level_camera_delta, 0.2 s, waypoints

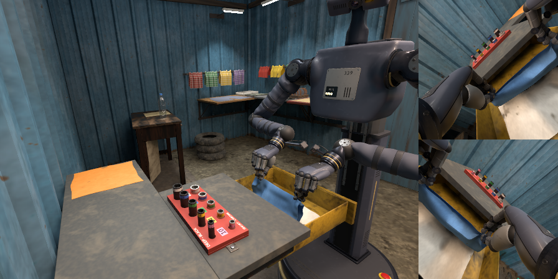R 180 408 798, -35 91 -20, -69 -40 -60, 0, tips 17 34 123, 23 48 124, 7 44 124, -10 43 56, -22 41 51. L 274 409 639, -35 92 -20, 87 39 29, 0, tips 16 -40 123, 23 -50 126, 5 -38 120, -10 -43 56, -22 -42 51. Base. Camera 1207, -2 29 96, 100 5 0

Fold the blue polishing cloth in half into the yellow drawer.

R511507506501500499500t500517494i498494497m498493496r500500500l500500500 L510508505501500499500t501484494i496513495m500501499r500500500l501501501 B500500500
